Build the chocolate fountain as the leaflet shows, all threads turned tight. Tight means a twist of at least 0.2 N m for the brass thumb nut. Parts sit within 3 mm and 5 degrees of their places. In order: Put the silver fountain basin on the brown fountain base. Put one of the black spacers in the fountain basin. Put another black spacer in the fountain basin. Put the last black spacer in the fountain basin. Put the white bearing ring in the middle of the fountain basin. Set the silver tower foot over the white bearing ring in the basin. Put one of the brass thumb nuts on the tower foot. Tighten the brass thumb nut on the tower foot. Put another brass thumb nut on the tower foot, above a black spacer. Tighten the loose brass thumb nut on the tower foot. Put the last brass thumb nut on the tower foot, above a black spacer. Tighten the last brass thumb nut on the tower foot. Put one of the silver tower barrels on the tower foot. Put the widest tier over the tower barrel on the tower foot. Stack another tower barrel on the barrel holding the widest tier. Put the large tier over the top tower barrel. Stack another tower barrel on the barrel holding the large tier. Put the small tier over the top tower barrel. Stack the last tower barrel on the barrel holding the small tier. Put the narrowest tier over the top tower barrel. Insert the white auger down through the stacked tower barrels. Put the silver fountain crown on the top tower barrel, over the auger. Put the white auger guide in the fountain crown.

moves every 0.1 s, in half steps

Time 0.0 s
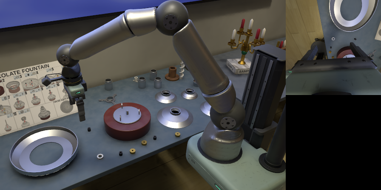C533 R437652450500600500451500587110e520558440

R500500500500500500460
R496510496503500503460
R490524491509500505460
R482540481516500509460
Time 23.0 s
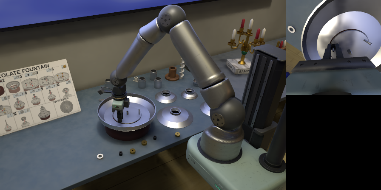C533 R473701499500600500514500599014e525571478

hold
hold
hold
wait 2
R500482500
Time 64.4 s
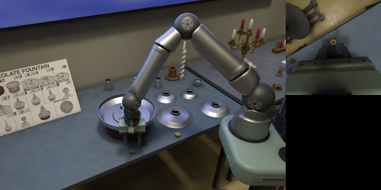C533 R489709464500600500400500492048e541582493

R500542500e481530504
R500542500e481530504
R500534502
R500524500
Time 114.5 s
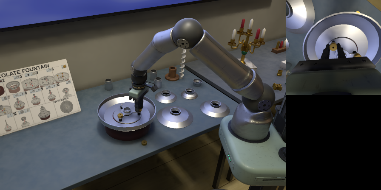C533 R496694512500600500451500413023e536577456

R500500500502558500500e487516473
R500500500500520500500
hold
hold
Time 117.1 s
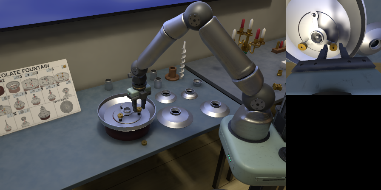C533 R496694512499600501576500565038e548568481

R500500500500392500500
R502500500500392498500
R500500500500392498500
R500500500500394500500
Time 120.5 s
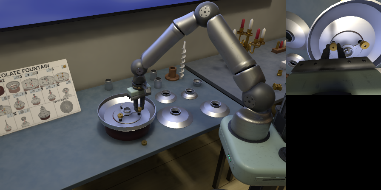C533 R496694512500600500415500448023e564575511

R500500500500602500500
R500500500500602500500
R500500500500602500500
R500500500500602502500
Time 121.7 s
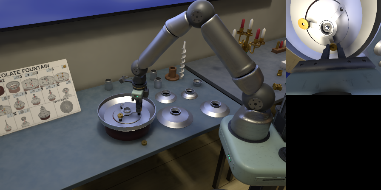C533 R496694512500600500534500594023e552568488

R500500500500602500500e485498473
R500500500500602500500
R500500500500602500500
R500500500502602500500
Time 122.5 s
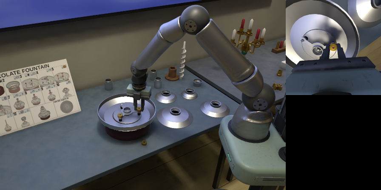C533 R496694512500600500594500465023e544570473

R500500500500602500500
R500500500500602500500
R500500500500602500500
R500500500500604500500
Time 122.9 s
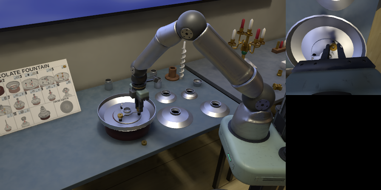C533 R496695512500600500541500409023e540572465

R500500500500604500500
R500498500502602500500
R500498500500602500500
R500498500500602500500e487516471
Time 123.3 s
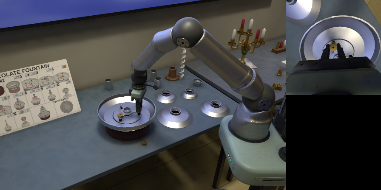C533 R496695512500600500463500407023e536576458

R500498500500602500500
R500498500500596500500
R500498500500558500500e487516473
hold
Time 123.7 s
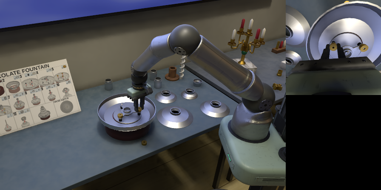C533 R496695512500600499420500440023e533580452

R500498500500502500500
hold
R500498500500500500515
hold
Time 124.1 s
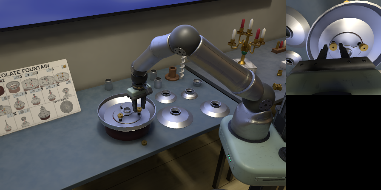C533 R496694512500600500420499441038e533580451

hold
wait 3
R500500500500454500500
R500500500500408500500
R500500500502394500500
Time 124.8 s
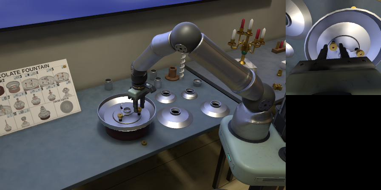C533 R496694512500600499445500417038e535578454

R500500500502392500500
R500500500500392500500
R500500500500392498500
R500500500500392498500
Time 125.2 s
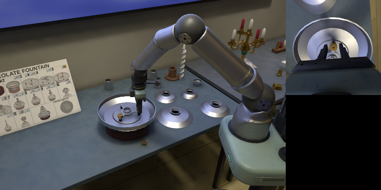C533 R496694512500600501525501403038e539573462

R500500500500394500500
R502500502500394500500
R500500500500392500500
R500500500498392500500
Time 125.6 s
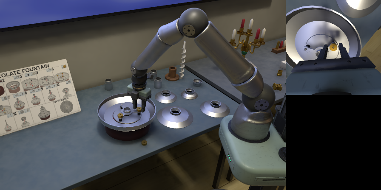C533 R496694512500600501588501453038e543570469

R500500500498394498500
R500498500500394498500
R500498500500392500500
R500500500500392500500
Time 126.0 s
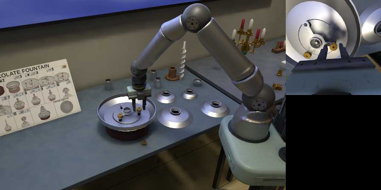C533 R496694512500600501594500534038e547569477

R500502500500394500500
R500500498500394500500
R500500500500394500500
R500500500500392500500
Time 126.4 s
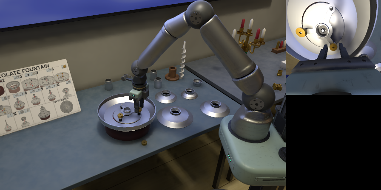C533 R496694512499600501539499592038e551568485

R500500500500392498500
R500500500500392498500
R500500500500394500500
R502500500500394500500
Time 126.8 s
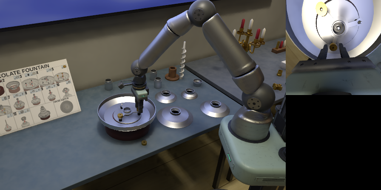C533 R496694512499600501458499591038e555569493

R500500500500392500500
R500502500500392500500
R500500500500392500500e520512543
R500500498500394500500
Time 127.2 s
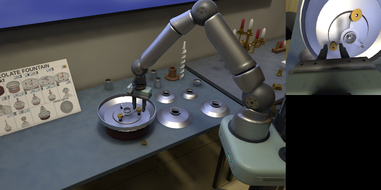C533 R496694512499600500408499540038e559571501

R500500500500394500500
R500500500500392498500
R500500500500392500500
R500500500500394500500
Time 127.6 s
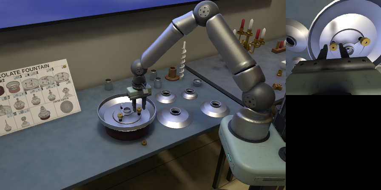C533 R496694512500600500414500450038e563574510

R500500500500394500500
R498502500500392500500
R500502500500400500500
R500500500500440500500
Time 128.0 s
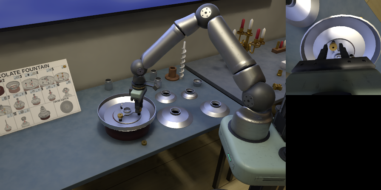C533 R496694512500600500477500403038e566579517

R502500500500480500500
R500500500
hold
hold
hold
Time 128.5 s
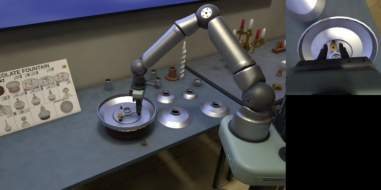C533 R496694512500600500486500401038e567580518

R500500500500500500474
hold
hold
hold
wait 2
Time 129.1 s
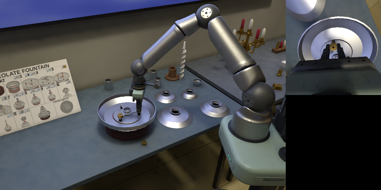C533 R496694512500600500486500401023e567580518

R500500500500546500500
R500500500500594500500
R500500500500608500500e487482471
R500500500500606500500
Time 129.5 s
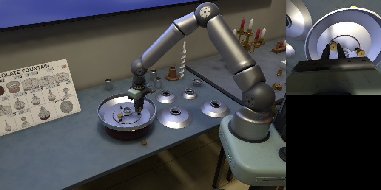C533 R496694512500600500428500431023e564577513

R500500500500606500500
R500500500500608502500
R500500500500608502500
R500500500500608500500
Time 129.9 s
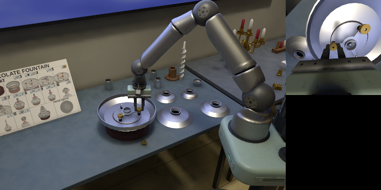C533 R496694512500600500400500507023e561573505

R500500500500608500500
R500500500500606500500
R500500500500606500500
R500500500500608500500
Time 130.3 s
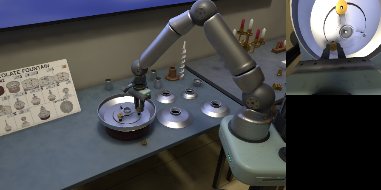C533 R496695512499600500438500578023e556570497

R500500500500608500500
R500498500500608500500
R500498500500606500500
R500498500500606500500
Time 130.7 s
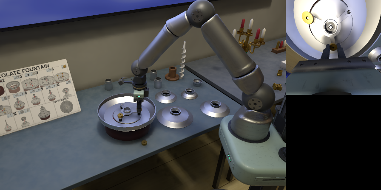C533 R496695512500600500516500599023e552569489

R500498500500608500500
R500498500500608500500
R500498500500608500500
R500498500500606500500
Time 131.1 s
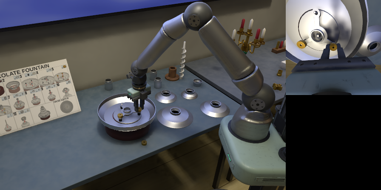C533 R496695512500600501584500554023e548569481

R500498500500606500500
R500498500502608500500
R500498500502608500500
R500498500500608500500
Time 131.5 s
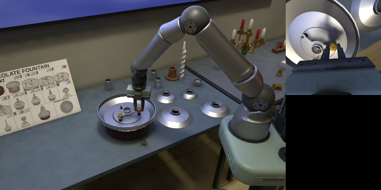C533 R496695512500600501597500475023e544570472

R500498500500608500500
R500498500500606500500
R500498500500606500500
R500498500500608500500e485510471
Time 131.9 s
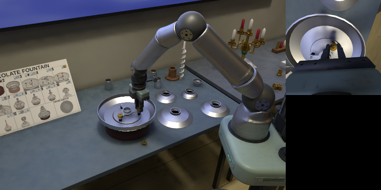C533 R496695512501600500547500411023e540573465

R500498500502608500500
R500498500500606500500
R500498500500606500500
R500498500500608500500
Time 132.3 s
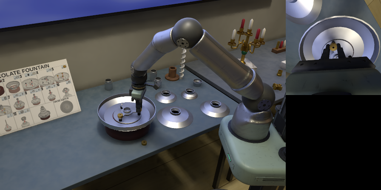C533 R496695512500600499466500406023e536576458

R500498500502608500500
R500498500502600500500
R500498500500562500500
hold
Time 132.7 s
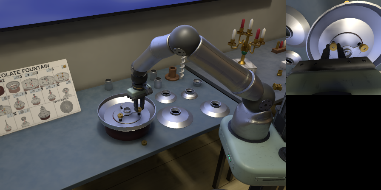C533 R496695512500600500420500440023e533580451

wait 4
R500496500
hold
hold
R500496500500500500515
hold
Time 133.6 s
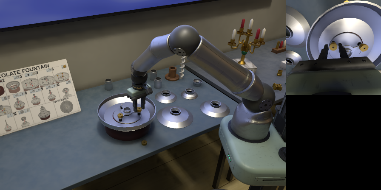C533 R496694512500600500420500440038e533580451

R500496498
hold
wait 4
R500502500
hold
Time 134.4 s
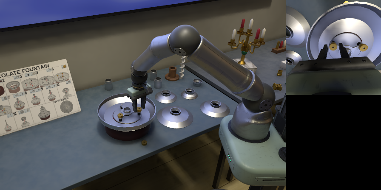C533 R496694512500600500420500440038e533580451

hold
hold
R500500500500458500500
R500500500500414500500
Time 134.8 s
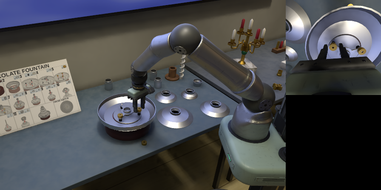C533 R496694512500600500428500430038e534579452

R500500502500398500500
R500500500500398500500
R500500500500398500500
R502500500500398500500
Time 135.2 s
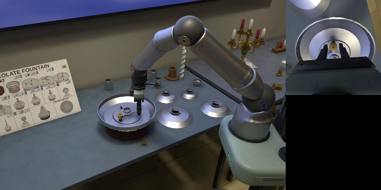C533 R496694512500600500509500400038e537575459

R500500500500400500500
R500500500500400500500
R500498500500398500500
R500500502500398500500
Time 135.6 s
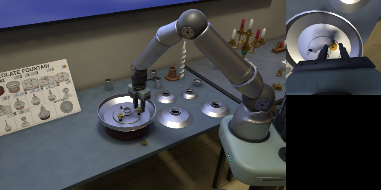C533 R496694512500600501577500436038e541571466

R500500500500400500500
R500500500500400500500
R500500500500398500500
R500500500500398500500
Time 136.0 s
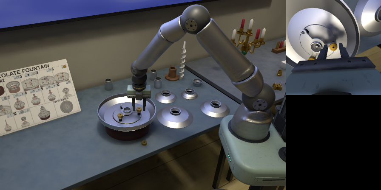C533 R496694512500600501600500509038e545569474

R500500500500398500500
R500500500500400498500
R500500500500400498500
R500500500500398500500
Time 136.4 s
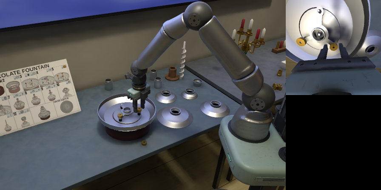C533 R496694512500600501564499576038e548568481

R502500500500398500500
R500500500500400500500
R500500500500400500500
R500500500500398500500
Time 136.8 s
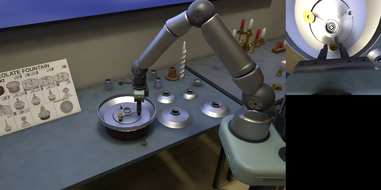C533 R496694512499600501502499600038e552568488

R500500500500398498500
R500500500500400498500e518506540
R500500500500400500500
R500500500500398500500
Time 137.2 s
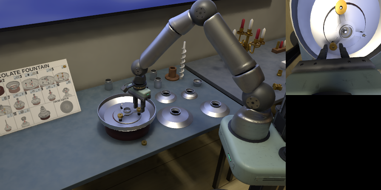C533 R496694512499600500424499565038e556570497

R500500498500398500500
R500500500500398500500
R500500500500400500500
R500500500500400500500
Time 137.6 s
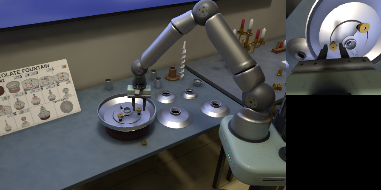C533 R496694512500600500400500491038e560572505

R500500500500398500500
R500502500500406500500
R500500500500442500500
R500500500
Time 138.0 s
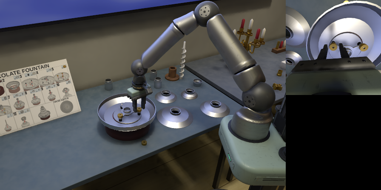C533 R496694512500600500420500440038e563575511

hold
hold
R500500500500500500474
hold
hold
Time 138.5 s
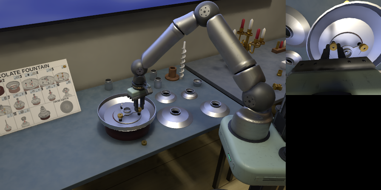C533 R496694512500600500420500440023e563575511

hold
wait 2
R500500500500546500500
R500500500500592500500
R500500500500604500500
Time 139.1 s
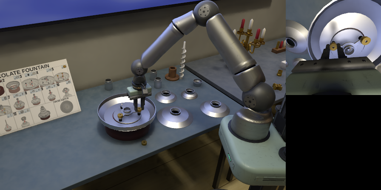C533 R496694512500600500408500462023e562573507

R500500500500604500500
R500500500500606500500
R500500500500606500500
R500500500500606500500
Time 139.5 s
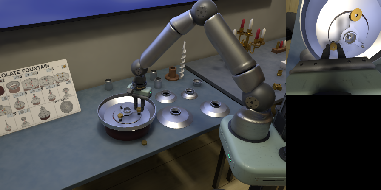C533 R496694512500600500413500550023e558570499

R500500500500604500500
R500500500500604500500
R500500500500606500500
R500500500500606500500
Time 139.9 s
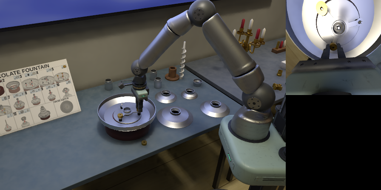C533 R496694512499600500477500597023e553569491

R500500500500604500500
R500500500502604500500
R500500500502606500500
R500500500500606500500
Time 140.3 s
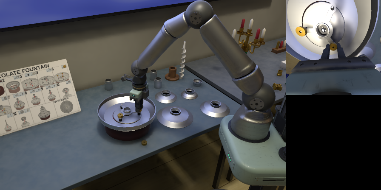C533 R496694512500600501555500584023e549568483

R500500500500604500500e487502471
R500500500500604500500
R500500500500606500500
R500500500500606500500
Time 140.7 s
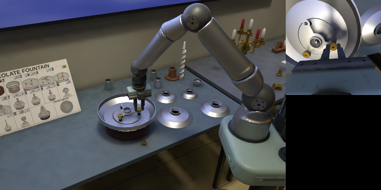C533 R496695512500600501598500518023e546569476

R500498500500604500500
R500498500502604500500
R500498500502606500500
R500498500500606500500
